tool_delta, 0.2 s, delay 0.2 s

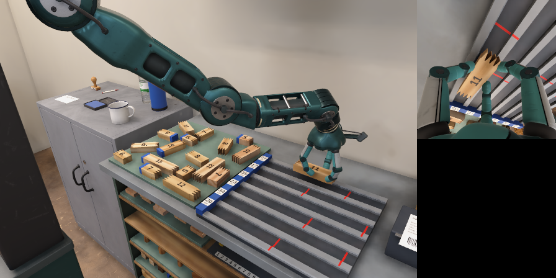R 307 515 747, 0 100 0, -65 0 -76, 44, tips 0 -33 152, 26 15 152, -24 14 151. Base. Camera 579, -2 46 89, 100 5 0

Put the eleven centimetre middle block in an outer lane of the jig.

R501500507500500496485t500510497i495491498m499495500 B500500500
